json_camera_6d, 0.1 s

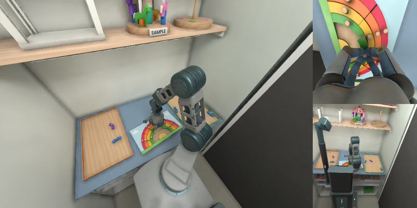R 2 170 826, 0 68 73, 18 -72 67, 7, tips 0 -12 157, 13 0 157, 0 14 158, -13 0 157. Base. Camera 787, 0 -69 -73
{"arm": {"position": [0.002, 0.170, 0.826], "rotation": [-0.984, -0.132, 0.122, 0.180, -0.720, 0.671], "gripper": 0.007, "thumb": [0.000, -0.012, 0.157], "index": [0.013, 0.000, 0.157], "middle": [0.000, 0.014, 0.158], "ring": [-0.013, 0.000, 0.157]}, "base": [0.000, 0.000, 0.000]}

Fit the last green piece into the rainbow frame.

{"arm": {"position": [0.002, 0.178, 0.835], "rotation": [-0.983, -0.135, 0.125, 0.183, -0.719, 0.670], "gripper": 0.000, "thumb": [0.000, -0.002, 0.152], "index": [-0.001, 0.000, 0.149], "middle": [0.000, -0.002, 0.149], "ring": [0.001, 0.000, 0.149]}, "base": [0.000, 0.000, 0.000]}
